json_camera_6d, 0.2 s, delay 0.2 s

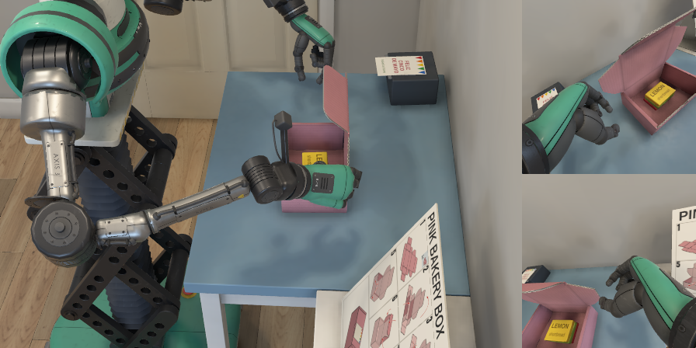R 147 -1 1528, 22 -4 97, 97 13 -21, 12, tips 15 28 124, 15 66 125, 7 43 74, -10 40 66, -21 39 60. L 114 -217 1840, -9 94 34, -94 -19 27, 14, tips 15 -25 124, 15 -65 125, 7 -43 74, -10 -40 66, -21 -39 59. Base. Camera 2080, -5 -74 -67
{"right": {"position": [0.147, -0.001, 1.528], "rotation": [0.114, -0.991, -0.069, 0.969, 0.126, -0.212], "gripper": 0.012, "thumb": [0.015, 0.028, 0.124], "index": [0.015, 0.066, 0.125], "middle": [0.007, 0.043, 0.074], "ring": [-0.010, 0.040, 0.066], "little": [-0.021, 0.039, 0.060]}, "left": {"position": [0.114, -0.217, 1.840], "rotation": [-0.318, 0.296, -0.901, -0.943, -0.194, 0.270], "gripper": 0.014, "thumb": [0.015, -0.025, 0.124], "index": [0.015, -0.065, 0.125], "middle": [0.007, -0.043, 0.074], "ring": [-0.010, -0.040, 0.066], "little": [-0.021, -0.039, 0.059]}, "base": [0.000, 0.000, 0.000]}

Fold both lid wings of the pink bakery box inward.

{"right": {"position": [0.154, -0.011, 1.533], "rotation": [0.153, -0.982, -0.110, 0.947, 0.178, -0.267], "gripper": 0.012, "thumb": [0.015, 0.028, 0.124], "index": [0.015, 0.067, 0.125], "middle": [0.007, 0.044, 0.074], "ring": [-0.010, 0.040, 0.066], "little": [-0.021, 0.039, 0.060]}, "left": {"position": [0.163, -0.270, 1.829], "rotation": [-0.039, -0.102, -0.994, -0.999, 0.021, 0.037], "gripper": 0.013, "thumb": [0.015, -0.028, 0.125], "index": [0.015, -0.066, 0.126], "middle": [0.007, -0.043, 0.075], "ring": [-0.010, -0.040, 0.066], "little": [-0.021, -0.039, 0.060]}, "base": [0.000, 0.000, 0.000]}
